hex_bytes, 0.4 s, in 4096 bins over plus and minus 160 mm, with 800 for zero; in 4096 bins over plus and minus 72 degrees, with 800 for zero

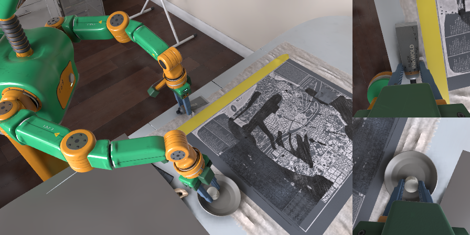R 107 695 303, 44 90 -6, -52 20 -83, 29. L 40 707 613, 22 97 6, 58 -8 -81, 33. Camera 725, 1 78 63, 100 -1 0

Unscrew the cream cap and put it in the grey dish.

8027FC8057F17F87FC7597FF7FC8048008008006E8
